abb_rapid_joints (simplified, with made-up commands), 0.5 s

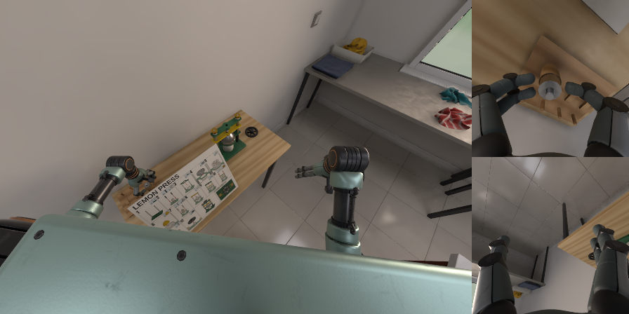R joints 0 7 127 1 -110 -89, 436 -283 264, 27 -11 -96, 1 99 -12, 126, tips 0 -75 146, 12 74 147, -12 74 147. L joints -6 40 80 41 -76 -17, 372 500 64, 0 0 -100, -99 17 0, 41, tips 0 30 129, 12 -29 131, -12 -29 130. Torso joints 895. Base. Camera 121 10 842, 53 6 -85, 12 -99 0
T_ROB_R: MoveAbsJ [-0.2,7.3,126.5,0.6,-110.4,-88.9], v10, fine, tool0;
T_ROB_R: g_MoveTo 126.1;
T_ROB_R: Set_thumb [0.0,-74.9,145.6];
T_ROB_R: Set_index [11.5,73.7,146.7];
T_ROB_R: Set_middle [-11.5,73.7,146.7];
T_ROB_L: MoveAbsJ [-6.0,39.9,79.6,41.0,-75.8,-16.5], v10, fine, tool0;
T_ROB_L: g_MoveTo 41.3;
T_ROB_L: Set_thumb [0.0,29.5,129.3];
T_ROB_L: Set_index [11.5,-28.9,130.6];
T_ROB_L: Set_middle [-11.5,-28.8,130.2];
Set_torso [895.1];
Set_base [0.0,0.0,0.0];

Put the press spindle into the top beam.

T_ROB_R: Set_index [11.5,73.6,146.8];
T_ROB_R: Set_middle [-11.5,73.6,146.8];
T_ROB_L: MoveAbsJ [-5.8,39.7,79.2,40.7,-75.8,-16.7], v10, fine, tool0;
T_ROB_L: g_MoveTo 29.4;
T_ROB_L: Set_thumb [0.0,27.9,129.4];
T_ROB_L: Set_index [11.5,-19.2,130.6];
T_ROB_L: Set_middle [-11.5,-20.4,130.2];
